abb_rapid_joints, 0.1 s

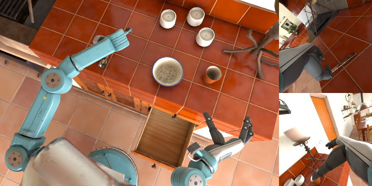R joints 35 122 28 131 74 -80 148, 479 -360 1241, 90 17 -40, 22 -97 9, 96, tips 15 -12 123, 21 106 124, 4 106 125. L joints 118 3 -96 44 69 -115 117, 668 176 946, 0 0 -100, -7 -100 0, 14, tips 18 -26 106, 17 -68 107, 6 -44 75. Torso joints 156. Camera 305 -156 1857, 24 10 -97, 37 -93 -1
T_ROB_R: MoveAbsJ [35.1,122.4,28.4,130.8,73.8,-80.2,147.9], vmax, fine, tool0;
T_ROB_R: g_MoveTo 96.0;
T_ROB_R: Set_thumb [15.0,-12.0,123.1];
T_ROB_R: Set_index [21.2,105.6,124.3];
T_ROB_R: Set_middle [4.0,106.3,125.3];
T_ROB_L: MoveAbsJ [117.9,3.4,-95.9,43.6,69.4,-114.9,117.3], vmax, fine, tool0;
T_ROB_L: g_MoveTo 14.4;
T_ROB_L: Set_thumb [17.7,-26.2,106.1];
T_ROB_L: Set_index [17.4,-67.7,107.3];
T_ROB_L: Set_middle [6.2,-43.6,74.6];
Set_torso [156.1];

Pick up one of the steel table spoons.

T_ROB_L: MoveAbsJ [116.0,4.4,-95.7,45.7,68.8,-114.1,119.2], vmax, fine, tool0;
T_ROB_L: Set_thumb [17.8,-26.2,106.1];
T_ROB_L: Set_index [17.4,-67.8,107.2];
T_ROB_L: Set_middle [6.2,-43.6,74.7];
